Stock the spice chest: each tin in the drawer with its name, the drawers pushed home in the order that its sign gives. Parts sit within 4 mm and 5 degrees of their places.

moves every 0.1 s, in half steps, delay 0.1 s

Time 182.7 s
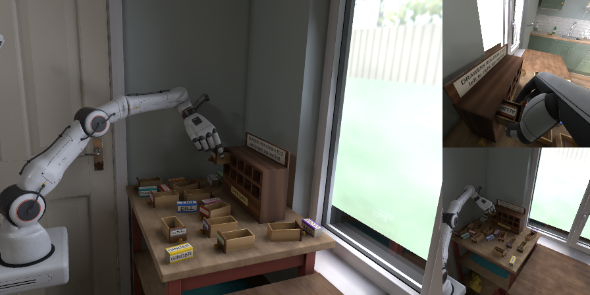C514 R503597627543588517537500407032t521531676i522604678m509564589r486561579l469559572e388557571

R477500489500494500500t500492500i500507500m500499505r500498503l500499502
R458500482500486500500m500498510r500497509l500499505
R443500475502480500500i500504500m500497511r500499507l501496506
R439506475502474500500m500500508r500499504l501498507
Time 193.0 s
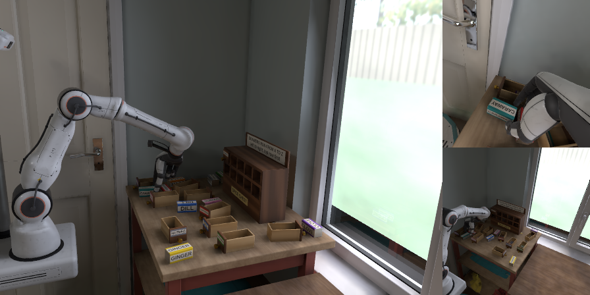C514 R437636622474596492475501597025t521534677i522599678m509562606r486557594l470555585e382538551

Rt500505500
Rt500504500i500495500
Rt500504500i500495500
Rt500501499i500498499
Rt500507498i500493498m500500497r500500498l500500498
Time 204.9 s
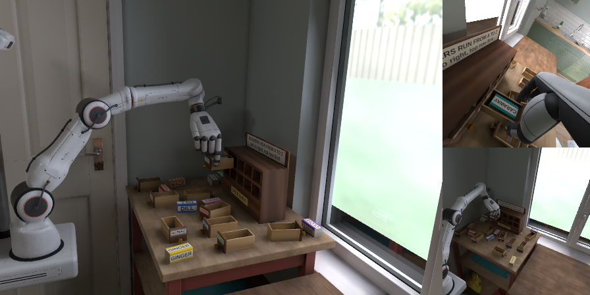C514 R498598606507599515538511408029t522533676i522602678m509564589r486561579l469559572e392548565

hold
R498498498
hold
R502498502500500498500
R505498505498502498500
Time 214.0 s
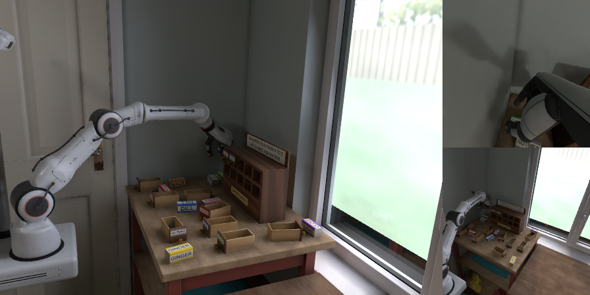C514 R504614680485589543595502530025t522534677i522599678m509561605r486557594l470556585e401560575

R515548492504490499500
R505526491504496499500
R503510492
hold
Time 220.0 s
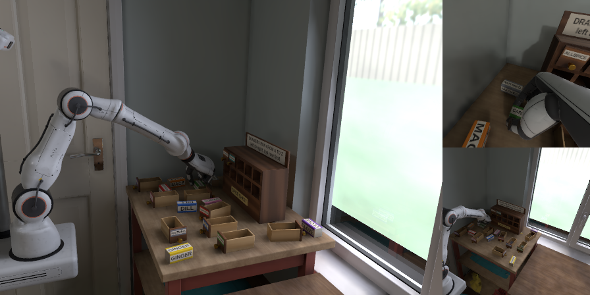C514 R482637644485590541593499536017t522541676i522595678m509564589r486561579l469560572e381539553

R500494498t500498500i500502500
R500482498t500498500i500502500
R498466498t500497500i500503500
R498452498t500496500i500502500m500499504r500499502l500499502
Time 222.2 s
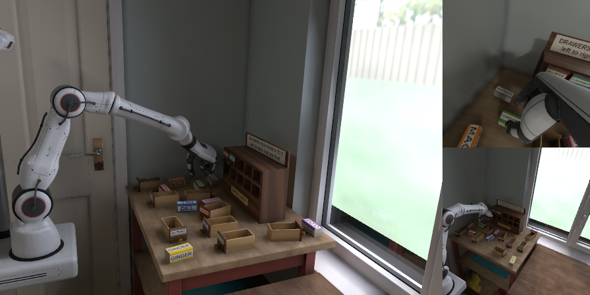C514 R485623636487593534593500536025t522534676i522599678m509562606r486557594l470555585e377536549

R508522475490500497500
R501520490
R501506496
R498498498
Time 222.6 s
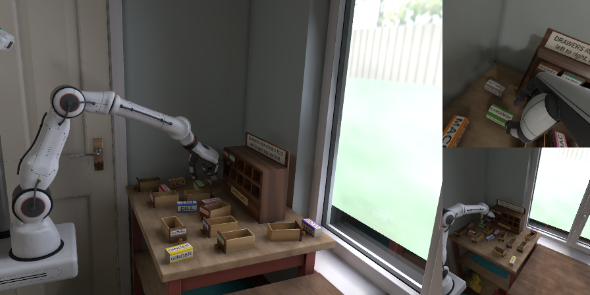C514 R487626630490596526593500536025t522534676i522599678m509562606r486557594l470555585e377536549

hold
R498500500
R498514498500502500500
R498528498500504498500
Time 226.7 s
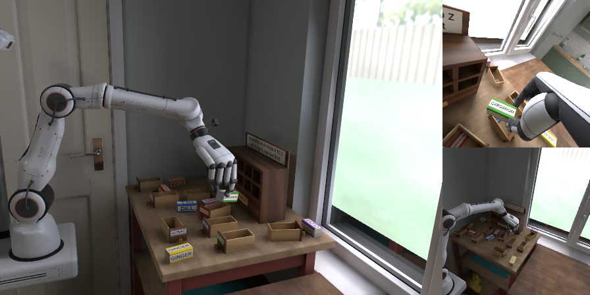C514 R508607540505600505568500427017t522540676i522592678m510564589r485560580l469560572e375534539

R524504394493536505500
R521512404493534505500
R518520418495530505500
R512528445497522506500
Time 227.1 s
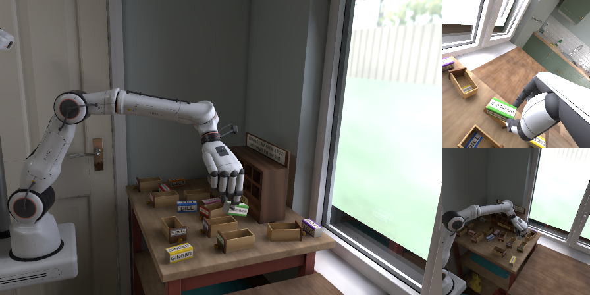C514 R513609518502600501547500412017t522540676i522592678m510564589r485560580l469560572e387539537

R504532472497514504500
R500522490
R498506498498502500500
hold
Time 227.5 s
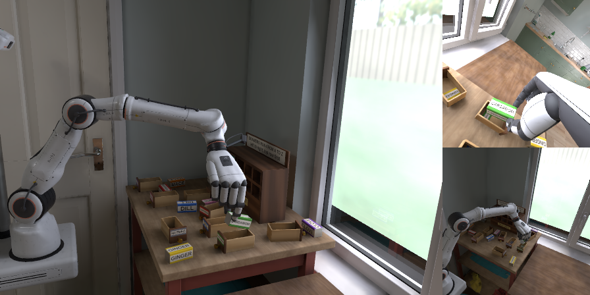C514 R515614512500600500539500408017t522540676i522592678m510564589r485560580l469560572e394542536

R498498500498500500500
hold
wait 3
R498498502
hold
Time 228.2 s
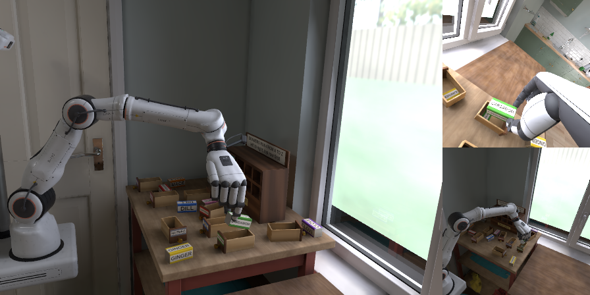C514 R515614512500600499539499408017t522540676i522592678m510564589r485560580l469560572e394542536

R498498502
hold
Rt502514496r500501499
hold
R498508500
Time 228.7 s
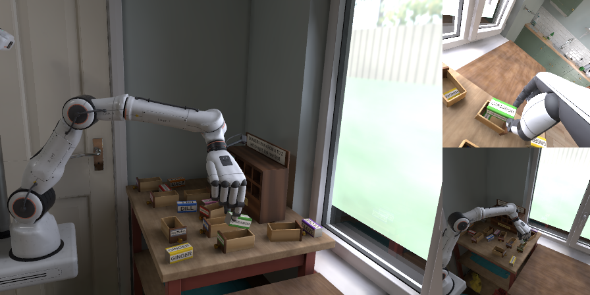C514 R515614513500600499539499408017t522540676i522592678m510564589r486560579l469560572e394542536

R496528497502502498500
R494544497
R494548497
R496542499
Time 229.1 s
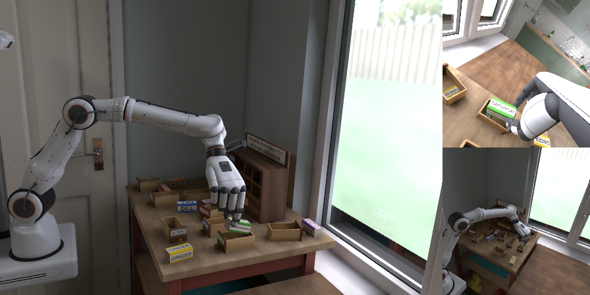C514 R514620512500600500538500407017t522540676i522592678m510564589r486561579l469560572e394543536

R498532500
R500520502
R502514502
R502510502
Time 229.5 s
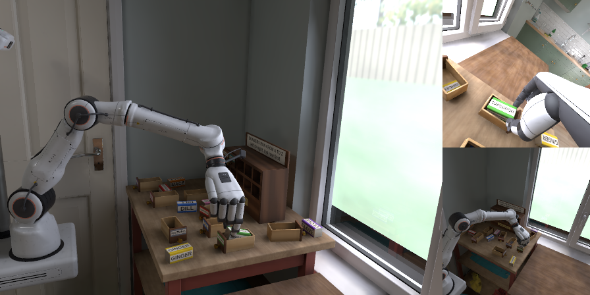C514 R514628512501600500538500407017t522540676i522592678m510564589r486561579l469560572e395543536

hold
hold
hold
Rt501507499i501494499
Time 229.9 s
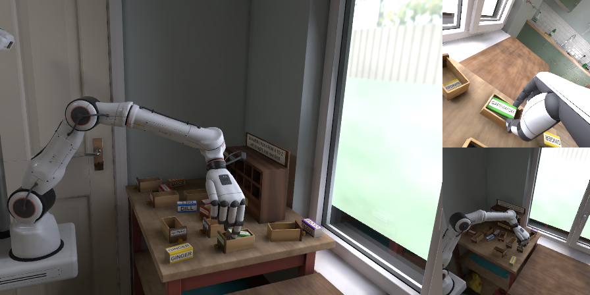C514 R515630513501600500538500407017t522540676i522592678m510564589r486561579l469560572e396544536

R498496498t501500500i500499500
Rt500499500i500501500
R498496500501502496500t500499500i500501500
R492498499504502488500t500498500i500502500
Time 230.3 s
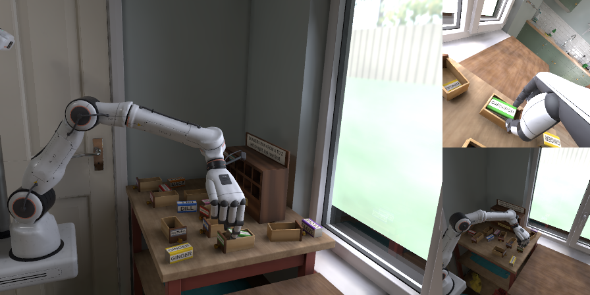C514 R515629512501600500538500407019t523538676i522593678m510564589r486561579l469560572e396544536

R488500496509500479500t500497500i500503500
R485498494512500472500t499491500i500509500m500498506r500498505l501498504
R485498494513500468500t499489500i500512500m500497510l500498504
R484500496511502467500m499498512r500496506l501497508
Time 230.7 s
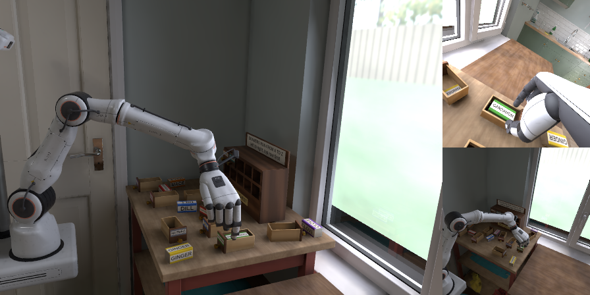C514 R514630512515599506537500407025t522534676i522598678m510563590r486560580l469559573e388539535

R484502496511502469500m499500509r500499508l500499505
R486506496510502475500m499501506r500499506l501500504
R488512496507500481500r500501505l501500502
R494520499503500490500m500500502r500500503l501500502
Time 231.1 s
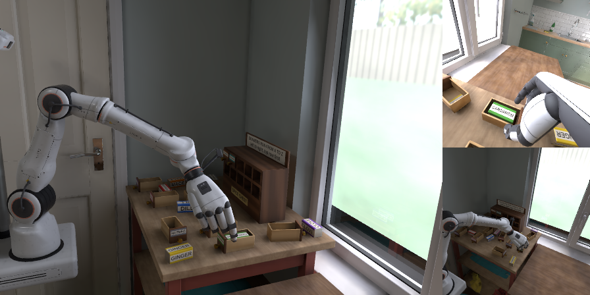C514 R512630512536592514537500407037t521526676i522607678m509562603r486557590l469557581e376534533

R496524499r500500503l500500502
R498516500l500500502
hold
Rl501499501
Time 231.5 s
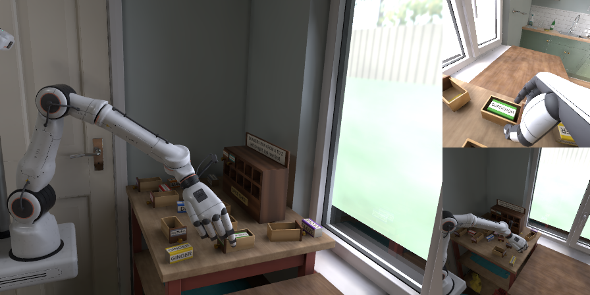C514 R512635512540590516537500407038t521526676i522607678m509562605r486557593l469556583e376534533

Rl501499501
Rt500503500i500497500
Rt500505500i500495500
Rt500505500
Rt500504500i500495500
Rt500499500i500495500
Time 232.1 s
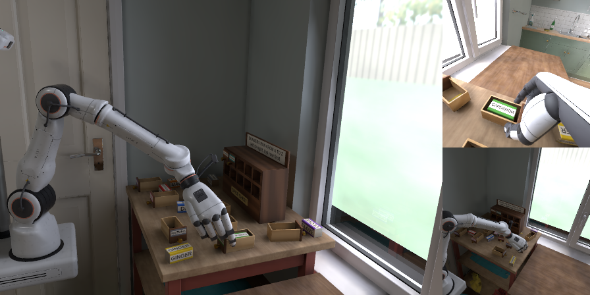C514 R512634512540590516537500407031t521530676i522603678m509562605r486557594l470555584e376534533

Rt500504499i500495499
Rt501515497i501486497m500500496r500501496l500501497
Rt502526494i503477494r500500496l501501496
R498496500t502528494i503475494m500500495r500500496
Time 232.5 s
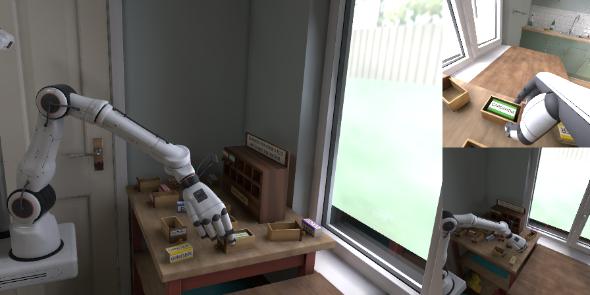C514 R512634512540590516537500407029t521531676i522601678m509562603r486558592l470556583e376534533

R498480500503500494500t502528494i503474493m500500495r500500496l501501496
R496462499503500490500t502527494r500500496
R495448505m500500496r500501496l500501497
R495444518m500500496r500501496l500501497
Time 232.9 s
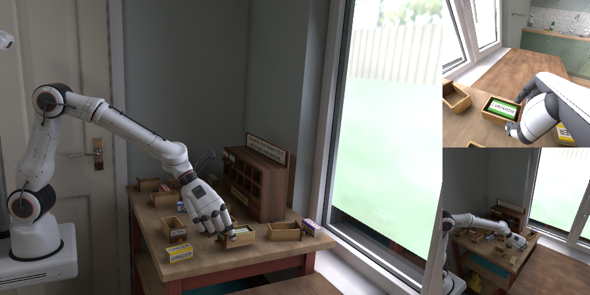C514 R512629512544588517537500407028t521532676i522601678m509562597r486557587l470557578e373533533

R491446543
R487450571m500500496r499501496l500501497
R485454589
R483458597m500501497r500501497l500501497
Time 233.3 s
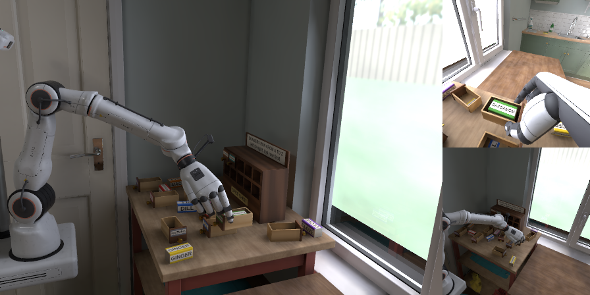C514 R510618523544588517536499407028t521532676i522601678m509562592r486559582l469559574e368532534

R483462599
R483466599m500502498r500502498
R483468599
R485468599
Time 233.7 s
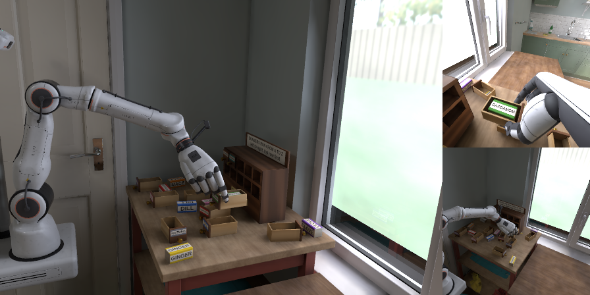C514 R506610545544588516536499407029t521532676i522601678m509564589r486560580l469559572e365531537

R485468599
R485468599502498502500
R487468601
R489470598
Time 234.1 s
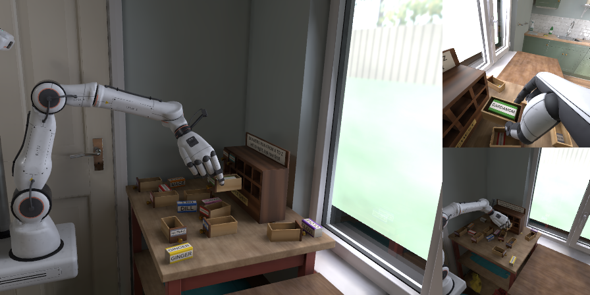C514 R503603567544589516536499407029t521532676i522601678m509564589r486560579l469559572e366532541

R492472594
R497474587
R509480562
R516488539
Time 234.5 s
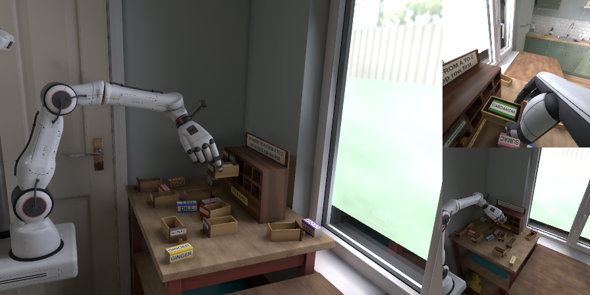C514 R502597586543589516536499407029t521532676i522601678m509564589r486560579l469559572e370534548

R511494518
hold
hold
hold
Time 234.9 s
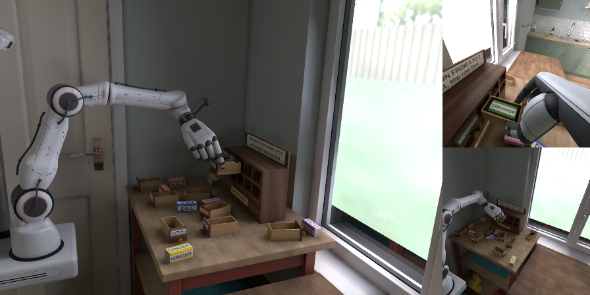C514 R504597590543589517537500407029t521532676i522601678m509564589r486560579l469559572e374535551

hold
hold
R499498496
hold
hold
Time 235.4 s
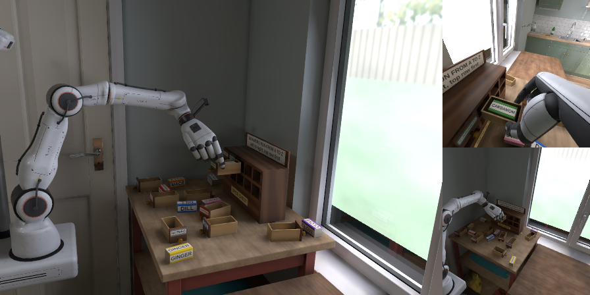C514 R504597590543589517537500407029t521532676i522601678m509564589r486560579l469559572e374535551

hold
R500498498
R504498501500504498500
R508498503
R510498503500502500500
R508498501
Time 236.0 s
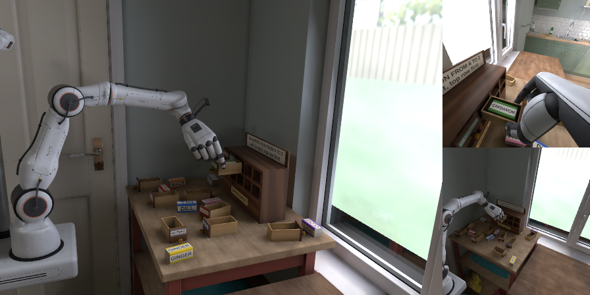C514 R505597590544588516535500406029t521532676i522601678m509564589r486560579l469559572e376536552

R508498501
R508496501
R508496501
R510498503
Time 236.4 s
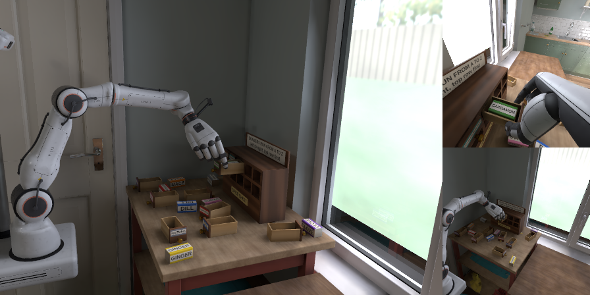C514 R507597591544589516535500406029t521532676i522601678m509564589r486560579l469559572e377537553

R510500503
R510498501
R510498501t504527493r499501500
R510498503
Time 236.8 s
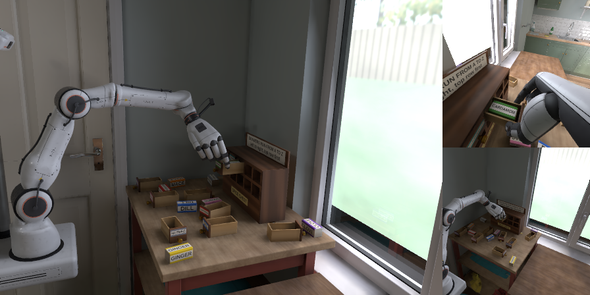C514 R509597592543589516535500406029t520532676i521601678m509564589r486560579l469559572e379538554

R512498504
R512498504
R510500503
R510498501t505527494
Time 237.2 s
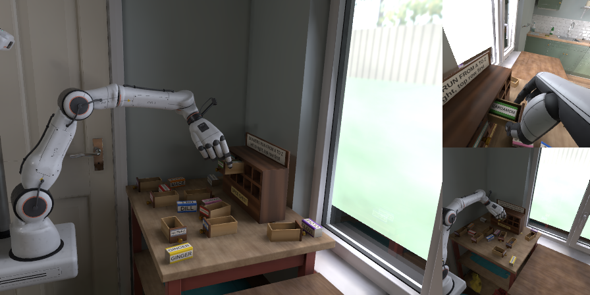C514 R512597593543589516535500406029t520532676i521601678m509564589r485561580l469559572e381539555

R510498501
R510500503
R510498503
R510498501
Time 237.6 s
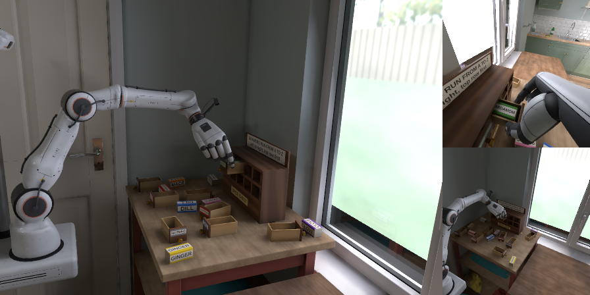C514 R514597594543589516535500406029t521532676i521601678m509564589r485561580l469559572e384541557

R510500501
R508498501
hold
R500498498
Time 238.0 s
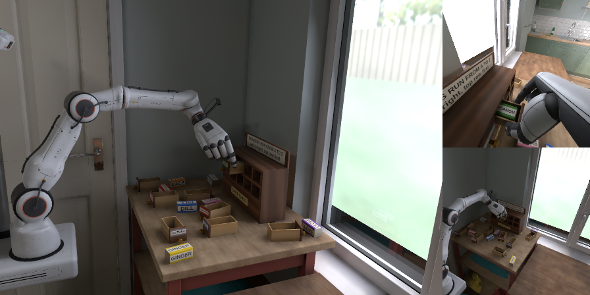C514 R516597595543589516535500406029t521532676i521601678m509564589r485561580l469559572e385542558

hold
hold
R498500498t502514497i501487497
Rt499500500i500499500
R496498497t500499500i500501500
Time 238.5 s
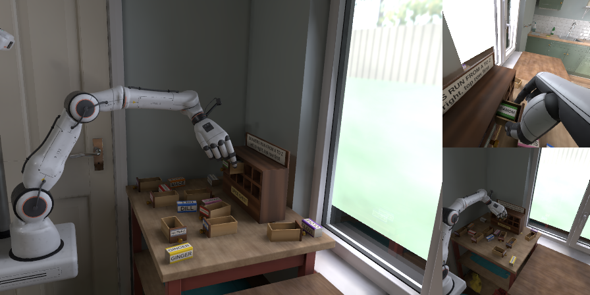C514 R516597595544589516535500406030t521532676i521601678m509564589r485561580l469559572e385542557

Rt500499500i500501500
Rt500499500i500502500
R494498497t500498500i500502500
R477500489500494500500t501492500i501508500m500498506r500497504l501498504
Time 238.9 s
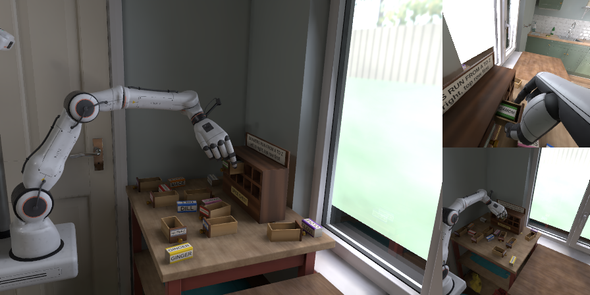C514 R516597594544588516535500406034t520529676i521604678m509564589r485561580l469559572e385541557

R458502482500488500500t501493500i500506500m500499508r501496505l500498504
R442504479500482500500m500500508r500498508l501497508
R436510482500476500500t500499500m500500509r500499505l500499505
R440516493500470500500m500499507r500500504l501500505
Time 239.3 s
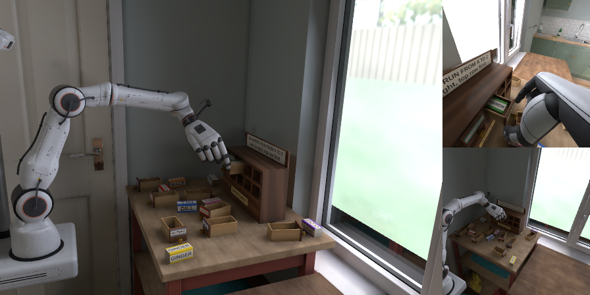C514 R504598591542588522547499412043t521522676i521610678m509563599r486558588l469556580e371534548

R449520504502468502500m500499506r500500503l501500502
R460518512500468502500r500500503l501500502
R468512513500470500500r500500503l500500502
R484506514502478500500r500500503l500500502
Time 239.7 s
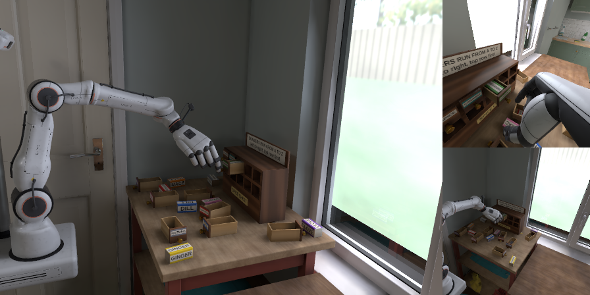C514 R496602594536588530565499424042t521522676i521610678m509562605r486557591l470556582e362531542

R498502512502486502500
R511500510500494502500l501499501
R519498509r500500501
R529498510
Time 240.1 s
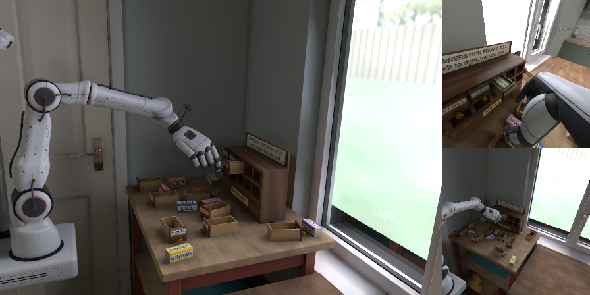C514 R496603597532589533572500430042t521522676i521610678m509562605r486557593l470556584e361531541

R537496512
R544496515i501502500
R546496517
R536498514i501503500
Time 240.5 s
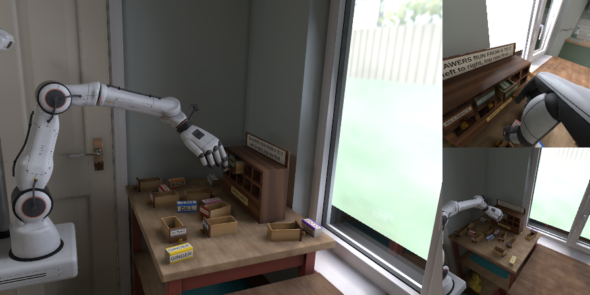C514 R504603600532589533571500430042t521522676i521608678m509562605r486557594l470555584e367533545

R527498510i501504501
R521496507
R518498505
hold
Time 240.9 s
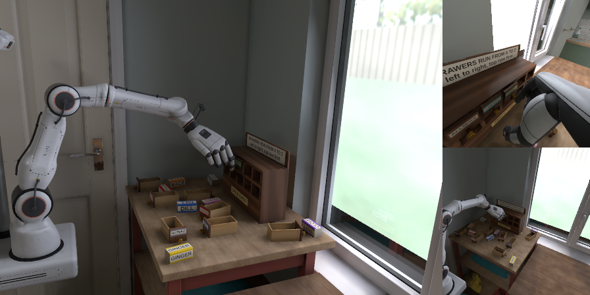C514 R509603602532589533571500430043t521522676i521610678m509562605r486557594l470555584e373535548

Ri501503500
hold
hold
R482498485500496500500i501504500
R463498466500494500500i501505500
